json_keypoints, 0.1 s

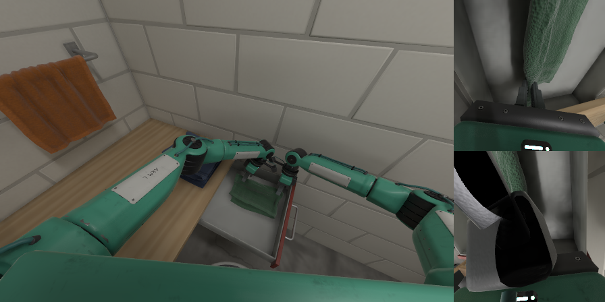R 527 -227 759, -28 17 -94, 85 -40 -33, 8. L 593 -58 756, -19 37 -91, -85 40 34, 9. Base. Camera 136 3 1453, 68 5 -73, 7 -100 0
{"right": {"points": [560.2, -246.9, 872.8, 514.4, -220.8, 764.0, 538.6, -232.2, 754.8]}, "left": {"points": [615.6, -101.4, 865.6, 580.7, -51.7, 761.0, 605.3, -63.4, 751.3]}, "base": [0.0, 0.0, 0.000]}

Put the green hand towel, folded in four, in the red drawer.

{"right": {"points": [562.6, -247.8, 866.8, 527.7, -226.2, 753.4, 549.0, -236.3, 747.5]}, "left": {"points": [616.6, -101.5, 859.1, 593.2, -56.3, 749.7, 615.6, -67.1, 743.5]}, "base": [0.0, -0.1, 0.000]}
